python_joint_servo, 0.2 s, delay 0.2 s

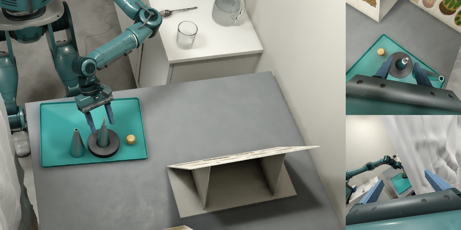R joints -14 41 47 123 -57 73 -35, 358 -324 290, 57 82 -7, 80 -57 -17, 110. L joints 76 29 -80 95 -136 86 78, 586 127 122, 56 13 -82, 23 -97 0, 57. Torso joints 384. Base. Camera 1453 -144 1530, -49 30 -82, 35 93 13
right.servo_j([-0.242, 0.720, 0.825, 2.138, -1.001, 1.277, -0.615])
right.gripper.move(0.110)
left.servo_j([1.333, 0.509, -1.402, 1.660, -2.369, 1.503, 1.360])
left.gripper.move(0.057)
torso.move(0.384)
base.move(0.000, 0.000, 0.000)

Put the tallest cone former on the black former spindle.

right.servo_j([-0.241, 0.722, 0.825, 2.138, -1.000, 1.276, -0.613])
left.servo_j([1.465, 0.508, -1.343, 1.726, -2.237, 1.600, 1.294])
left.gripper.move(0.061)
